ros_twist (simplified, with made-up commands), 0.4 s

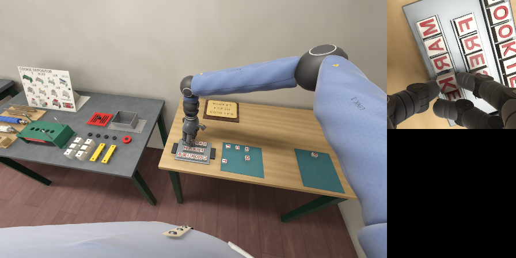R 630 225 48, -7 -1 -100, -98 21 7, 5, tips 0 -26 177, 15 15 177, -15 -11 160. Base. Camera 131 25 797, 60 22 -77, 34 -94 0

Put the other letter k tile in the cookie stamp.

twist: {linear: {x: 0.000, y: 0.000, z: -0.020}, angular: {x: 0.00, y: 0.00, z: 0.00}}
gripper: {position: 0.000}
thumb: {thumb_x: 0.000, thumb_y: 0.000, thumb_z: 0.000}
index: {index_x: 0.000, index_y: 0.000, index_z: 0.000}
middle: {middle_x: 0.000, middle_y: 0.000, middle_z: 0.000}
cmd_vel: {linear: {x: 0.000, y: 0.000}, angular: {z: 0.000}}
